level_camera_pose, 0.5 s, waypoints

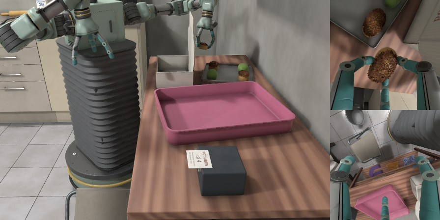R -293 341 1136, 10 99 5, 76 -11 64, 142, tips 0 -82 147, 71 41 147, -71 41 147. L 198 439 1610, -17 95 -24, -55 -30 -78, 55, tips 0 35 146, 31 -18 146, -31 -18 146. Base. Camera 1347, -1 46 89, 100 2 0
R427585534510599505576489564142t500500500i500500500m500500500 L549610653483595476445470422055t500500500i500500500m500500500 B500500500

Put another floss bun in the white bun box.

L522601662478595479452470418052t500499500i499501500m501501501
